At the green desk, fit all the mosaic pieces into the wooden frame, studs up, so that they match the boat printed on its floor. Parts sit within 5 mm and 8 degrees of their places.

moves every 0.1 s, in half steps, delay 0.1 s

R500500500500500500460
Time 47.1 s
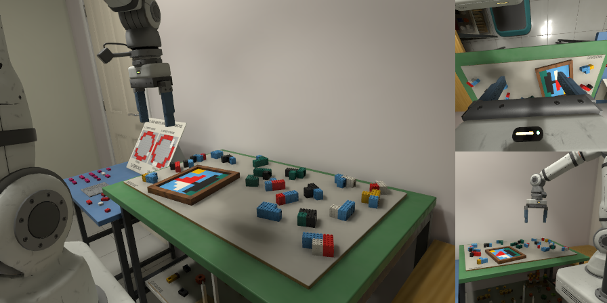C516 R456528416500600501433500574110e434436332

R512506498500498500460
R531516493500496500460
R554532488500492500460
R573544483500490500460
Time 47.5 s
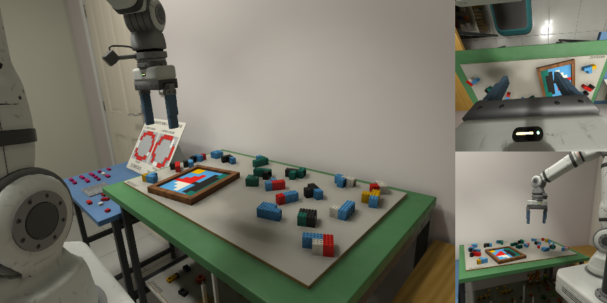C516 R460530415500600501431500573092e434436332

R585550481500488500463
R592552480500486500500
R593554479500486500500
R593554479499486498500
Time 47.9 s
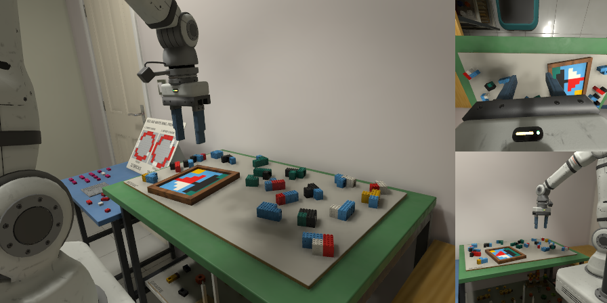C516 R477541411499600501425499566056e439437338

R593554479500486497500
R593554479500486497500
R593554479500486500500
R595554481500486500500
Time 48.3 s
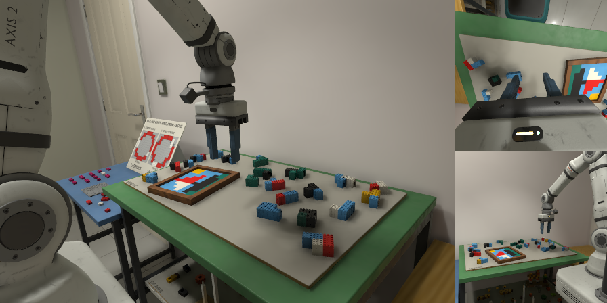C516 R496552407500600501419500558050e448440346

R593554482500486497500
R592554480500486497500
R592552480499486498500
R595554481500486500500
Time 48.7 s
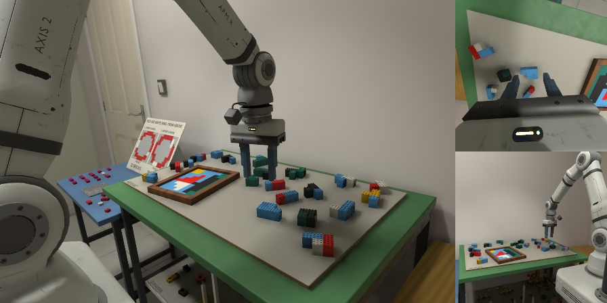C516 R515563403500600501413500550050e461445352

R592552480500486500500
R585548481500488497500
R567538485500490497500
R548528490
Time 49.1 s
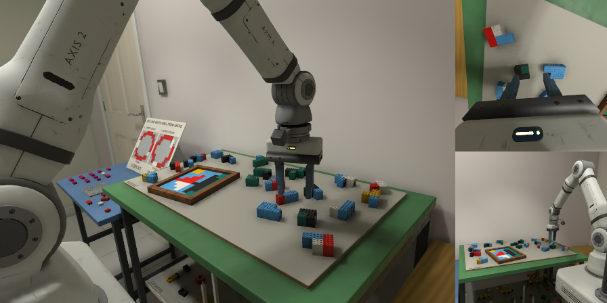C516 R532572399500600500410500543050e476452357

R528516493500496500500
R512506498
hold
hold
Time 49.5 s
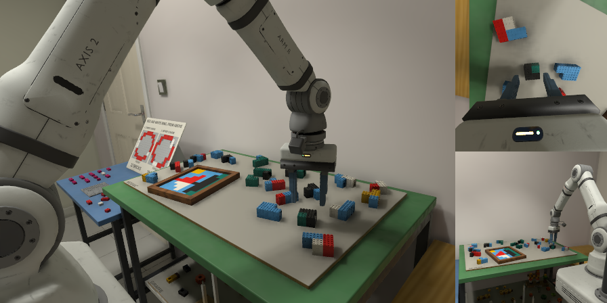C516 R539576398500600500408500539050e482456358

R499502498
R498518501
R497536502
R498542504
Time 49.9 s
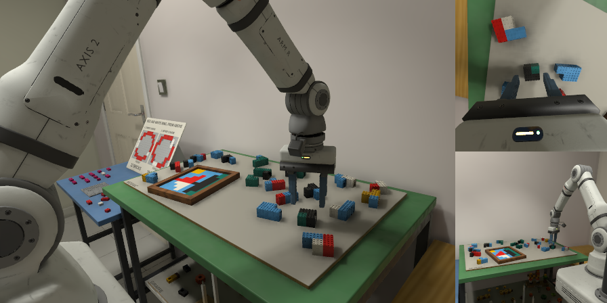C516 R538579398500600500408500539050e482456359

R498536501
R500522500
R500510500500500500480
R500502500
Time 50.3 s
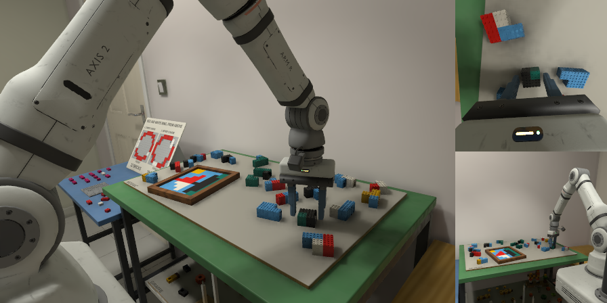C516 R538585398500600500408500539050e485460361

hold
R500500500
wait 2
R500496500
R500476500502500499490
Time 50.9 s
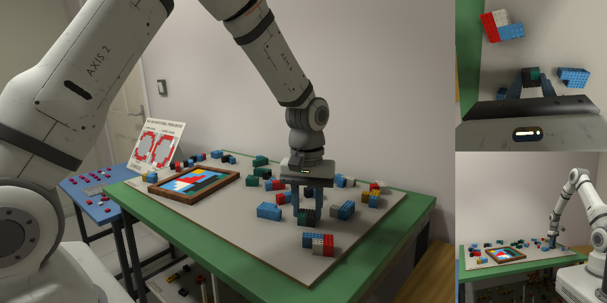C516 R538585399500600500408500539037e485460361

R497454502502498499500
R488442514500484500500
R477446532498466501500
R463458553498444501500
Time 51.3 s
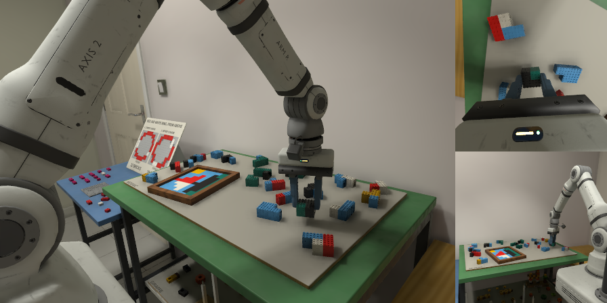C516 R537578399500600501407500536037e482456359

R450472566500428500500
R445486572500420500500
R445496575500416500500
R444500578501416502500
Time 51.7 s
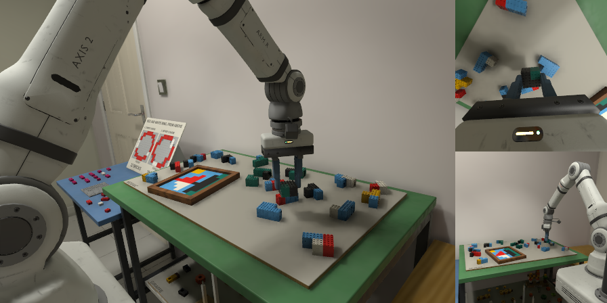C516 R528571412500600500401500490037e475454363

R443500576501416502500
R443500576501416502500
R443500576502416499500
R443500576502416499500
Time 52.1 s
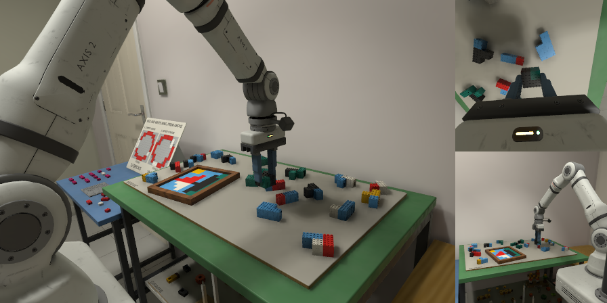C516 R517571428500600500424500435037e470456371

R443498576501416502500
R443498576501416502500
R443500576501416502500
R443500576500416500500
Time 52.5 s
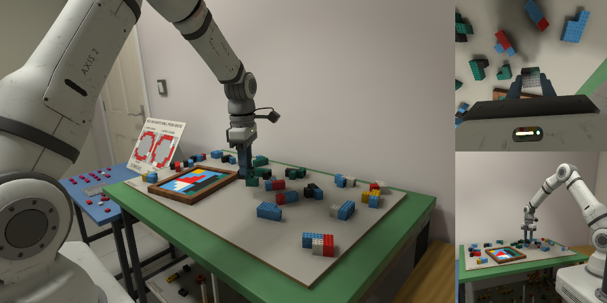C516 R507571442500600500466500406037e466459379

R443500576500416500500
R446502577501416502500
R445504575501418502500
R448508572501422502500
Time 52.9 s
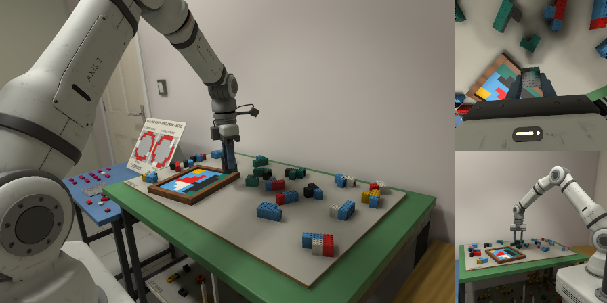C516 R494572459500600500532500405037e461464387

R452516564503428500500
R463528550503444500500
R475534533501462502500
R488524517500482500500
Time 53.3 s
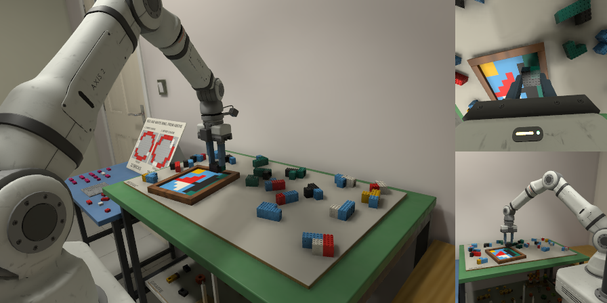C516 R484575472500600500574500432037e457470396

R497510505500494500500
hold
hold
hold
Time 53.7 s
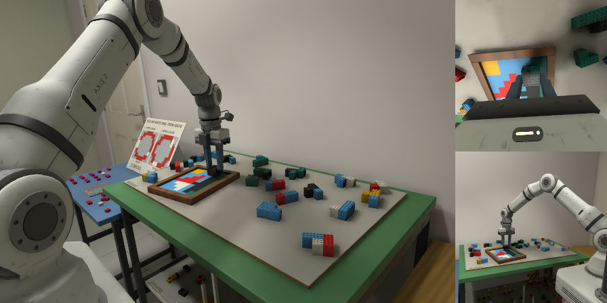C516 R482578475500600500579500439037e457473398

hold
R499502498
R499506498
R499510498
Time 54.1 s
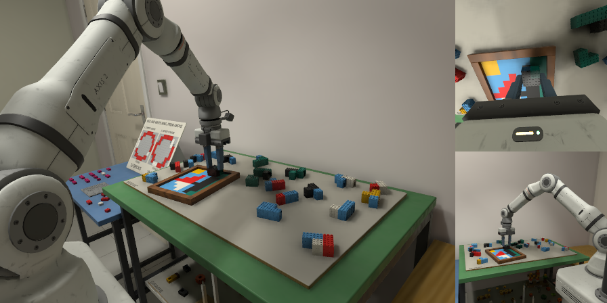C516 R482578475500600500579501439037e457473398

R499512498
R499512498500500500510
R500508500500500500506
hold
